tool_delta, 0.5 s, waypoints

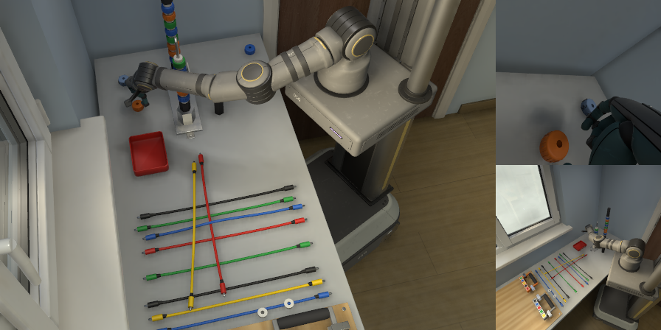R -333 1301 1140, 5 100 4, -62 0 79, 30, tips 13 10 91, 13 68 92, 5 36 62. Base. Camera 1344, 0 82 57, 100 0 0

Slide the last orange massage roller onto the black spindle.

R506505534500500500492t501505500i501494500m500500500 B500500500
